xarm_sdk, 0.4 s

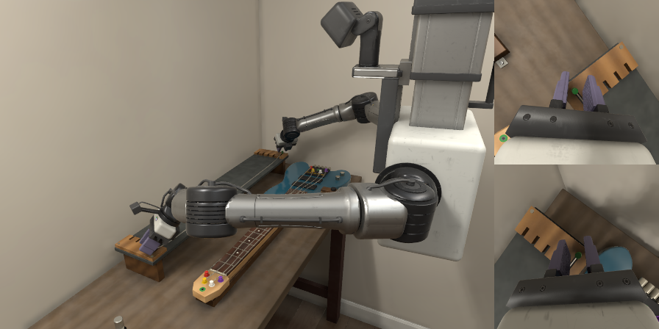R 608 -637 1010, 44 -51 -74, -76 -65 0, 26. L 695 258 1010, 52 41 -75, 62 -78 0, 26. Base. Camera 41 924 1619, 40 -83 -39, -91 -42 -4
right.set_servo_cartesian([607.7, -636.7, 1010.4, 179.7, -42.2, -49.2])
right.set_gripper_position(235)
left.set_servo_cartesian([694.7, 257.9, 1010.5, 179.6, -41.7, 38.8])
left.set_gripper_position(235)
base.move(0.0, 0.0, 0.0)

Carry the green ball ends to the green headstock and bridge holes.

right.set_servo_cartesian([608.0, -636.1, 1004.4, 179.7, -42.2, -49.2])
left.set_servo_cartesian([695.0, 257.5, 1005.2, 179.5, -41.8, 38.8])
base.move(0.0, 0.2, 0.0)
